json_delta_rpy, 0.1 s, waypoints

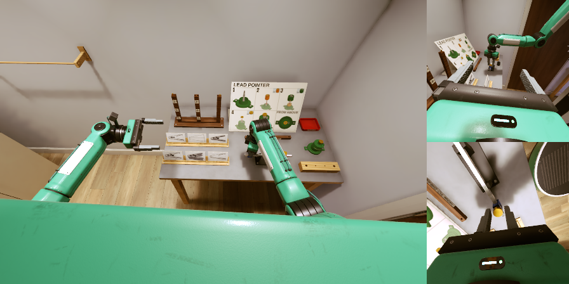R 595 -168 98, 0 0 -100, -95 31 0, 31. L 521 248 329, 8 -99 -7, -100 -8 -6, 110. Base. Camera 125 6 911, 54 3 -84, 6 -100 0

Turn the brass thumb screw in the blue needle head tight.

{"right": {"position": {"x": 0.6, "y": -0.1, "z": 0.5}, "rotation": {"roll": 0.0, "pitch": 0.0, "yaw": 5.9}}, "left": {"position": {"x": -0.1, "y": 0.1, "z": 0.0}, "rotation": {"roll": 0.1, "pitch": -0.1, "yaw": 0.0}}, "base": {"forward": 0.2, "left": 0.4, "turn_left": 0.0}}
